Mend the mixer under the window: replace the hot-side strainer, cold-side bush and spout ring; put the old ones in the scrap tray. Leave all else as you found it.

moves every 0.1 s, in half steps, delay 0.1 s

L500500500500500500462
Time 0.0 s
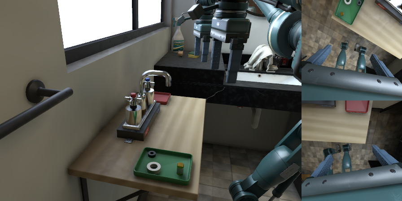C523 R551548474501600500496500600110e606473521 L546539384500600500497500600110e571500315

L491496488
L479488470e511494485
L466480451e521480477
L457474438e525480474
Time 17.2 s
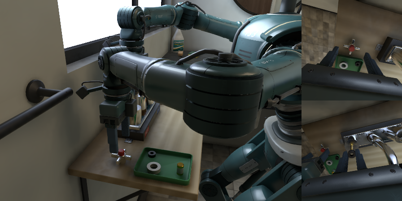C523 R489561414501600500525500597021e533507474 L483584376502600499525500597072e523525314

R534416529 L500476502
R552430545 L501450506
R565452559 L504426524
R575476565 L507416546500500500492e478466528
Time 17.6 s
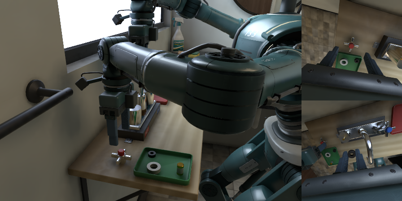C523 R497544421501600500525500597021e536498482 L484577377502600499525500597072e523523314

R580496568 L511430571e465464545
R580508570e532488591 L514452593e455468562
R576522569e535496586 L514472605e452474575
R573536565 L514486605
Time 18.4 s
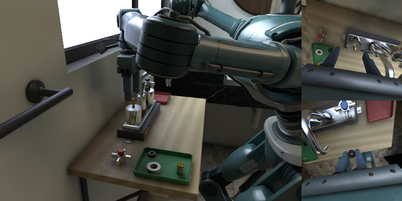C523 R527557447501600499525500597021e548498518 L489565413502600499525501597064e508514339

R510604508e487540507 L499526504
R502604501 L500510500
R500602500500500502500
R498598500
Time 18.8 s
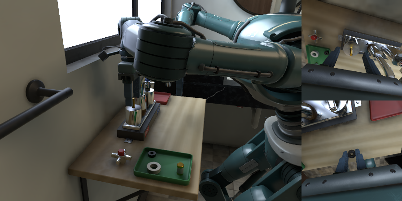C523 R529579448502600500525500597021e545507520 L489570414502600499525500597064e507517342

R498584500
R498566500
R500546500
R500532500
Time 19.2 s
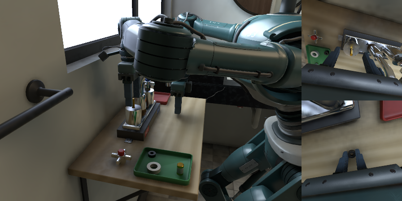C523 R529596448501600500525500597021e542517519 L489570414502600499525500597064e507517341

R500516500
hold
R500506500
hold
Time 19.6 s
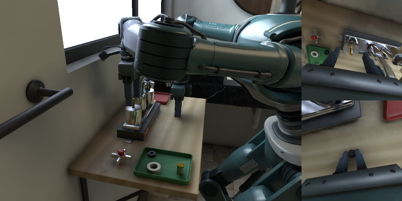C523 R529598448501600500525500597021e541519519 L489570414502600499525500597064e507517341

L500504500
R500504500 L498522499
R500502500500500500515 L496542499
R500500500 L498556499
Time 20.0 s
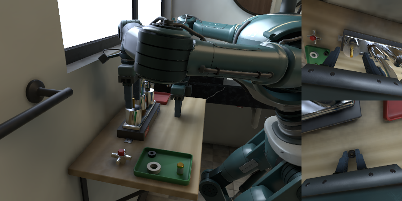C523 R529598448501600500525500597021e541519519 L489573414502600499525500597064e507518341

R500496500 L500560500
R500480502 L500550500
R498458500 L500534500500500500479
R495434503e512458507 L500516500
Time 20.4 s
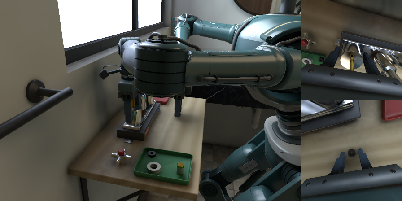C523 R529596449501600500525500597036e542519519 L489584414502600499525500597064e506523341

R490418511500500500520
R479416523
R465420533
R458422539
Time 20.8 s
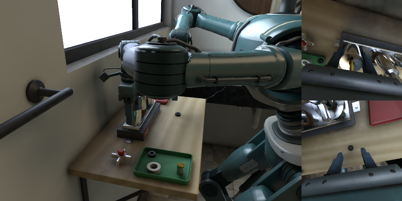C523 R526579452501600500525500597054e546510522 L489585414502600499525500597051e506524341

R456424541
R458430541 L500500500500500502490
R464438537e519476510
R471452527e514480505 L500502500500500500500
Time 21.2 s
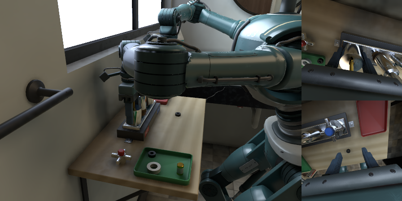C523 R517563461501600499525500597056e551505527 L489585414501600499525500597050e506524341

R481468517e509486502
R490484509
hold
hold
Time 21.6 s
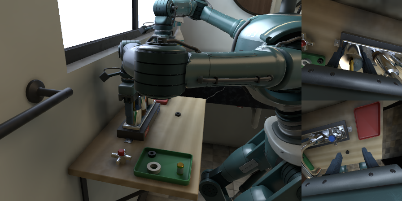C523 R513557464501600500525500597056e553501528 L489585414502600499525500597050e506524341

hold
hold
R500500500500542500500 L500478500e500482502
R500500500500586500500 L500452500
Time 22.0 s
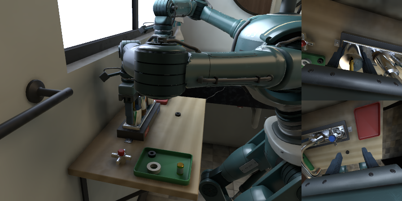C523 R513557464501600500529500596056e553501528 L489585414502600499525500597050e506524341

R502500500500602500500 L500436500
R502502500500602498500 L500432500
R500500500500602498500e508478492 L500430500
R498500500502604500500 L500428500
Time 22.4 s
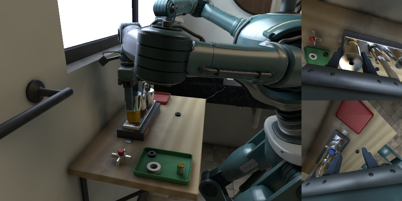C523 R513557464501600499586499550056e554498527 L489571414501600499525500597050e507518341

R500498500502604500500 L502424500
R500500500500604500500 L508422498
R500500500500602500500e508476492 L528444489e512470489
R500500500500602500500 L549478480e516482472
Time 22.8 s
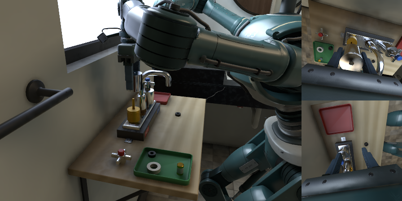C523 R513557464501600500597499475056e556493525 L490555413501600499525500597050e508511342

R500500498500604500500 L565522472
R500500500502604500500 L575556470
R500500500502602500500e511470485 L575576470
R500500500500602500500 L571584471
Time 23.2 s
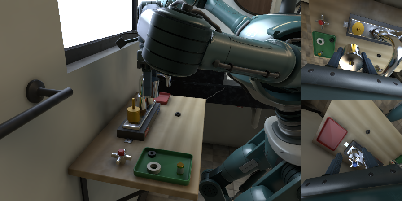C523 R513557464501600500552500415056e558488523 L505562407501600499525501597050e511512334

R500500500500602500500 L560590476
R500500500500602498500 L547596481
R500500500500604500500e513468478 L534600486e502542489
R500496500502596500500 L522598491e499538496
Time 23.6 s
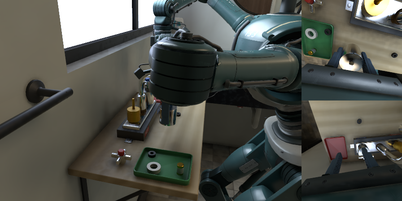C523 R513557464501600499478500402056e560482520 L517582402502600499525500597050e513521328

R499476494500560500500 L511578493
R492456485 L501552498
R482450459 L500526500
R469454429 L500508500
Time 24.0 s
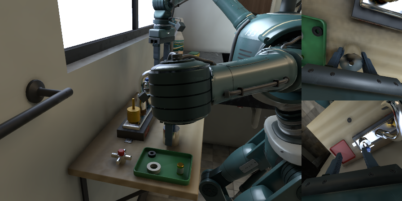C523 R512550462501600499444500417056e562476516 L519596401502600499525500597051e513528327

R458466409
R452476402
R452480400
R452480400500500500500
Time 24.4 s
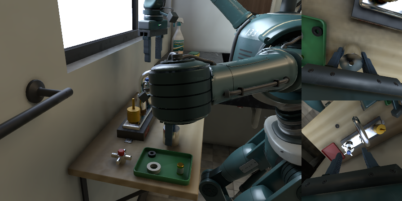C523 R502543443501600500445500417056e554476500 L519596401502600500525500597050e513528327

R452492402
R453508404
R458538417
R466568434
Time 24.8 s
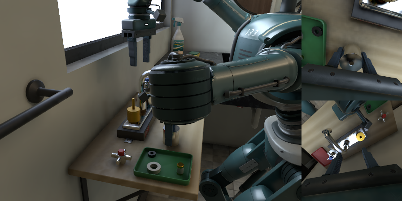C523 R492543421501600500445501417056e545482478 L519596401502600499525500597050e513528327

R478590460
R488594482
R495578495e481540505
R498554499
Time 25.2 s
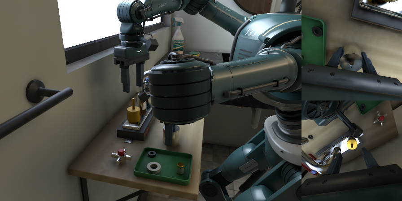C523 R489562414501600500445501417056e539493468 L519596401502600500525500597050e513528327

R498526500
R499508502
hold
hold
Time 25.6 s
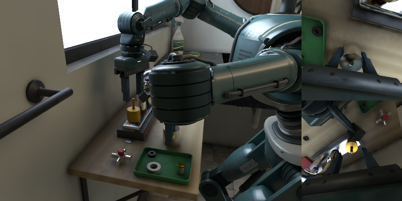C523 R489567414501600500445500417056e537497469 L519596401502600500525500597050e513528327

R498518500
R498538500
R498552500e487532505
R498552500e485538508
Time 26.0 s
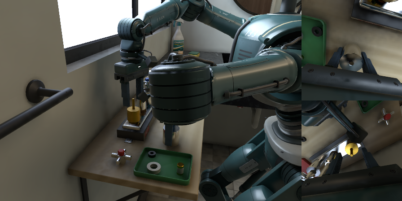C523 R488572414501600500445500417056e536499469 L519596401502600500525500597050e513528327

R498542500
R500530500
R500516500
hold
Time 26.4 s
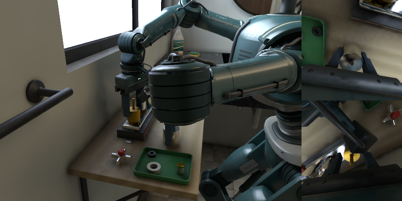C523 R489580414501600500445500417056e534505470 L519596401502600500525500597050e513528327

hold
R500500500500500498477
hold
hold
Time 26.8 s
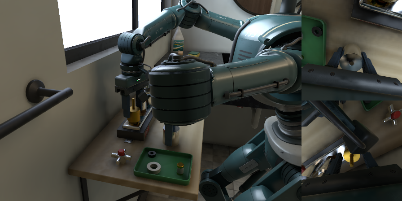C523 R488580414501600500445500417050e534505470 L519596401502600500525500597050e513528327

hold
hold
hold
hold
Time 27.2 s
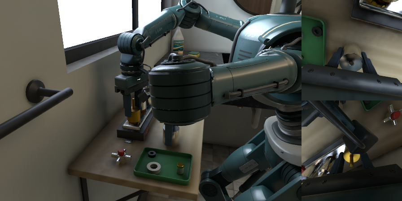C523 R488580414501600500445500417041e534505470 L519596401502600500525500597050e513528327

L500504500
L500502500500500500514
hold
hold
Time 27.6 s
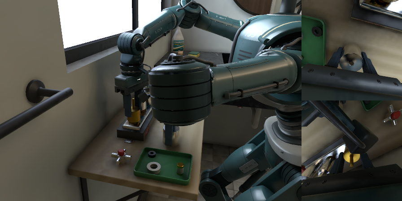C523 R488580414501600500445500417041e534505470 L519596401502600500525500597056e513528327

L500498500
L500494500
L500476500
L500454500
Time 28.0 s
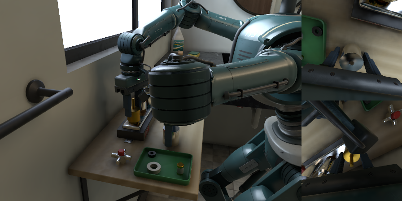C523 R488580414501600500445500417041e534505470 L519596401502600500525500597064e513528327

L500428500
L501414496500500500466
L496422482e518462479
L489442463e530472462
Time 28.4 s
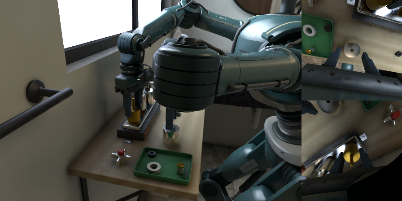C523 R488580414501600500445500417041e534505470 L519580400501600500525500597055e514522326

L483460436
L477470413
L475474403
L473476404
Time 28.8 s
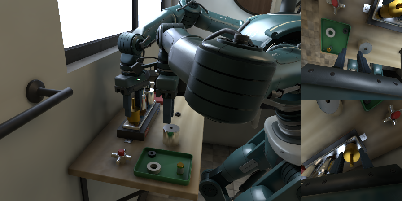C523 R488580414501600500445500417041e534505470 L515571385501600500525500597030e524519313

L477478409
L479484421
L485500446
L491516471
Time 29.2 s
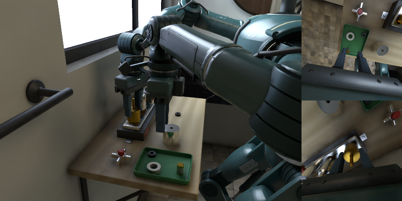C523 R488580414501600500445500417041e534505470 L510567369501600500525499597030e540523301

L495514489
hold
hold
hold
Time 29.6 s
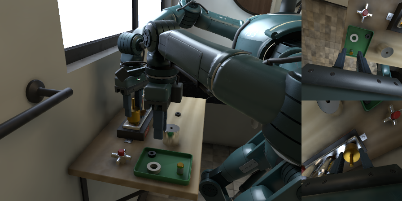C523 R488580414501600500445500417041e534505470 L509569365501600500525500597030e543524299

R498502500500456502500
R498502500500410502500
R500502500498390500500
R502502501498388500500
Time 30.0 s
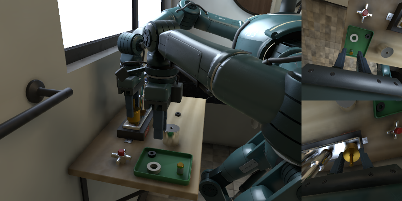C523 R488580414501600500473500404041e533507471 L509569365501600500525500597030e543524299

R502502501498388500490
R502502501498390500500
R501502504498390500500
R501502504498390500500
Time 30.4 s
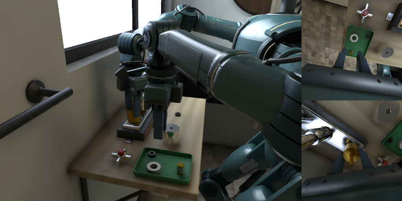C523 R488580413501600500561500421040e532510472 L509569365501600500525500597030e543524299

R501502506498390499500
R499502506498390499500
R499502506498390499500
R497502507498392499500
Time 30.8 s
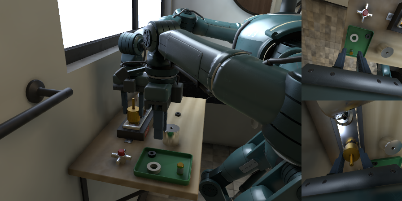C523 R489580413501600500600500492040e531513474 L509569365501600500525500597030e543524299

R497502507498392500500e497506505
R496502507500390500500
R496502507500390500500
R494502508498392500500
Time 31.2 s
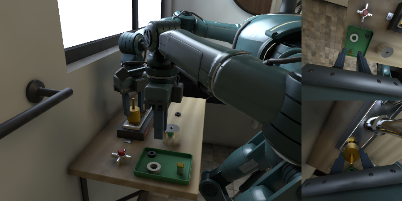C523 R489580413501600500574499567040e531515474 L509569365501600500525500597030e543524299

R493502506498392500500
R493502506498390500500
R493502504499390502500
R493502504496398501500
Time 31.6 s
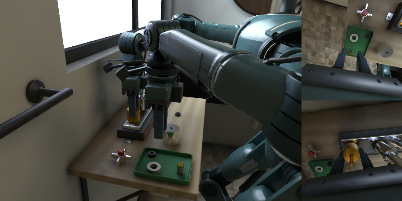C523 R489580414502600501502499600040e531518475 L509569365501600500525500597030e543524299

R492502502496436501500
hold
hold
L498502500
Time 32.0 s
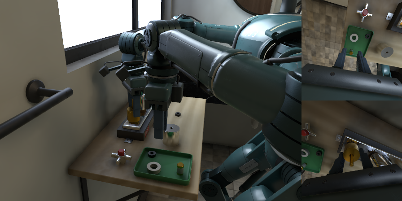C523 R489580414502600501464500593040e531519475 L509569365501600500525500597030e543524299

R492504502496500501513
hold
R492504500
R499500496498502500500
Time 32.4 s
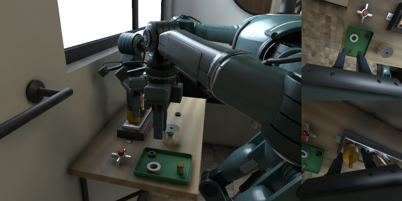C523 R488581414501600501463500593049e530519476 L509569365501600500525500597030e543524299

R501498498500508500500
R502498500500546500500
R500500500500586500500
R500500500500606500500
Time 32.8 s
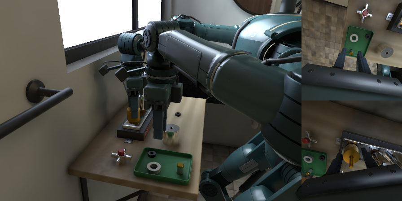C523 R488581414501600500487500599053e531519475 L509569365501600500525500597030e543524299

R500500500502610500500e503484495
R500500500501610498500
R500500498500608500500
R500500500500608500500
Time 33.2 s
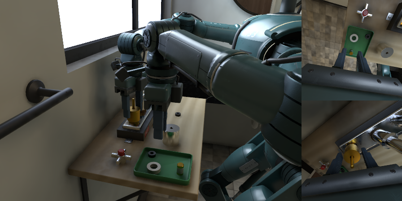C523 R488581414501600500555499584053e531516475 L509569365501600500525500597030e543524299

R500500500500610500500
R500500500502610500500
R502500500501608498500
R500500500500608500500
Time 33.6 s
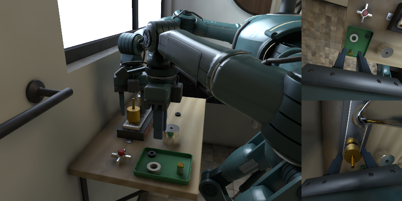C523 R488581414501600500600499507053e531514474 L509569365501600500525500597030e543524299

R500500500500610500500
R500500500500610500500e503484493
R500500500502610500500
R500500500502610500500
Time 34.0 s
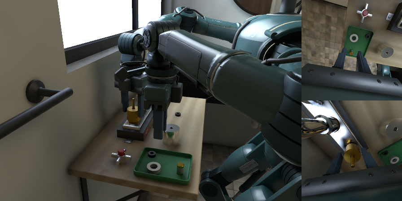C523 R488581414501600500573499432053e532512474 L509569365501600500525500597030e543524299

R500500500500608498500
R500500500500608498500
R500500500502610500500
R500500498502610500500e507480488
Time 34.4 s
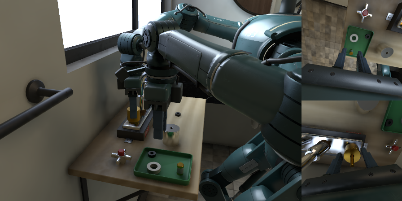C523 R488581414501600500500500400053e533509472 L509569365501600500525500597030e543524299

R500500500500602500500
R500500500500564500500
hold
hold
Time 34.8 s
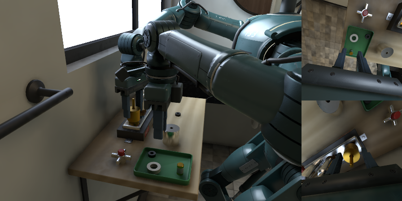C523 R488581414501600500445500416053e534506471 L509569365501600500525500597030e543524299

R500498500500500500479
hold
R500500500
hold
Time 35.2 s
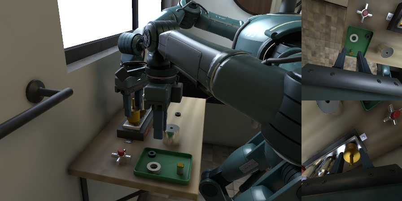C523 R488580414501600500444500417041e534506470 L509569365501600500525500597030e543524299

R500500500500492500500
R500500500500454500500
R500500500500414500500
R500500500498394500500
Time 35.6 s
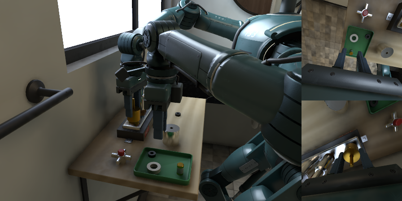C523 R488580414501600500465500406041e533506471 L509569365501600500525500597030e543524299

R500500500498390500500
R500502500498390500500
R500502500498392500500
R500502502498392500500
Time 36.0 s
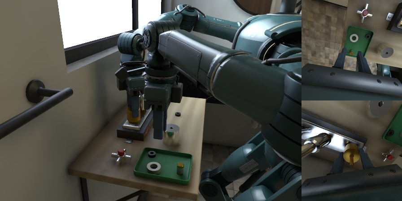C523 R488580414501600501544500410041e532510472 L509569365501600500525500597030e543524299

R500502502496390501500
R499502502498390500500e498510509
R499502502498390500500
R499502502498390500500
